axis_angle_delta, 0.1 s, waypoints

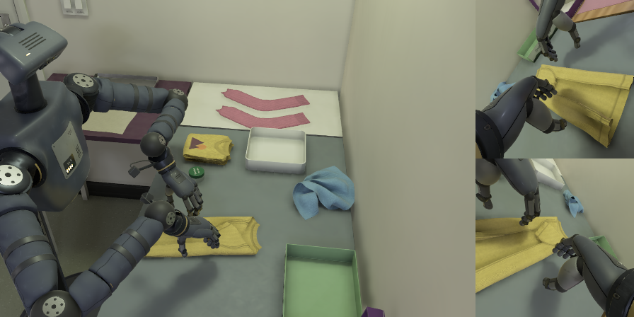R 483 -104 71, 0 1 -100, 70 71 0, 60, tips 15 9 124, 21 84 125, 4 84 125, -13 85 122, -28 87 109. L 411 37 64, 0 0 -100, -88 48 0, 59, tips 15 -10 124, 21 -84 125, 4 -84 125, -13 -85 122, -28 -87 109. Base. Camera 686 -963 1042, -8 79 -60, 99 11 1

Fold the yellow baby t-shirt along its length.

right position: -2.4 0.1 -1.0; rotation: -0.06 0.01 -1.00 5.6; gripper: 6.0; thumb: 0.0 0.0 0.0; index: 0.0 0.0 0.0; middle: 0.0 0.0 0.0; ring: 0.0 0.0 0.0; little: 0.0 0.0 0.0
left position: 1.5 0.1 -0.4; rotation: 0.01 -0.02 1.00 5.7; gripper: 6.0; thumb: 0.0 0.0 0.0; index: 0.0 0.0 0.0; middle: 0.0 -0.1 0.0; ring: 0.0 0.0 0.0; little: 0.0 0.0 0.1
base: 0.0 0.0 0.0
